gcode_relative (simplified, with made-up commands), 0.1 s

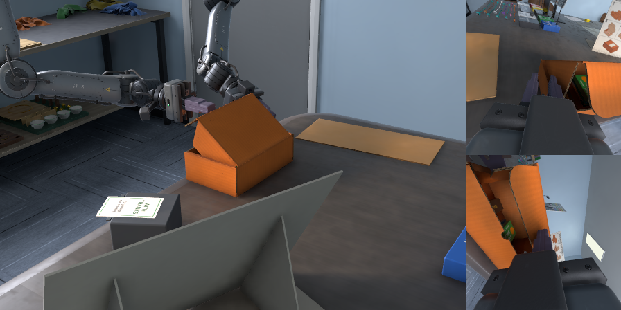R 530 -17 147, 100 -1 1, -1 0 100, 0. L 598 128 88, 92 -25 -29, -25 -97 3, 24. Base. Camera 1396 -997 631, -57 70 -42, 78 62 -3

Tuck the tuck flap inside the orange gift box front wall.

T1 G91 G1 X6.6 Y0.0 Z-8.0
T2 G91 G1 X0.0 Y0.0 Z0.0 A0.0 B0.0 C0.0 S24.1
